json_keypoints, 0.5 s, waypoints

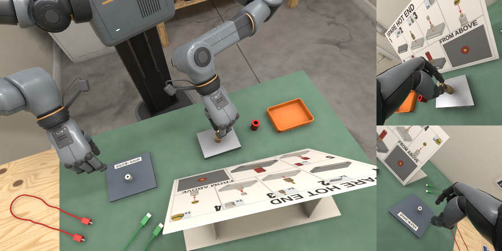R 482 -302 148, 5 -1 -100, 100 -8 5, 20, tips 17 21 124, 26 71 125, 6 44 75, -13 40 67. L 560 25 87, 5 -1 -100, -99 -11 -5, 0, tips 16 -35 123, 24 -57 125, 6 -45 63, -14 -43 56. Base. Camera 782 -133 653, -45 14 -88, 50 86 -11
{"right": {"points": [476.0, -300.2, 268.0, 462.1, -300.2, 147.2, 501.6, -303.4, 149.1], "thumb": [17.2, 21.3, 123.9], "index": [25.7, 71.1, 125.0], "middle": [5.6, 43.9, 75.0], "ring": [-13.1, 39.9, 67.1]}, "left": {"points": [554.8, 26.5, 206.9, 550.6, 23.7, 86.6, 570.4, 25.9, 87.5], "thumb": [15.7, -35.3, 122.7], "index": [24.4, -57.4, 124.7], "middle": [5.6, -44.9, 63.3], "ring": [-13.5, -42.5, 56.5]}, "base": [0.0, 0.0, 0.000]}

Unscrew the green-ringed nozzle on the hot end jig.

{"right": {"points": [476.5, -300.1, 269.1, 462.6, -300.0, 148.2, 502.2, -303.2, 150.2], "thumb": [17.1, 21.4, 124.0], "index": [25.7, 70.7, 125.4], "middle": [5.6, 44.2, 75.0], "ring": [-13.1, 39.9, 67.2]}, "left": {"points": [553.7, 23.8, 204.8, 549.8, 22.6, 84.4, 567.9, 31.1, 85.4], "thumb": [18.5, -46.4, 118.8], "index": [23.4, -43.9, 119.5], "middle": [5.6, -44.9, 64.0], "ring": [-13.3, -41.8, 56.9]}}
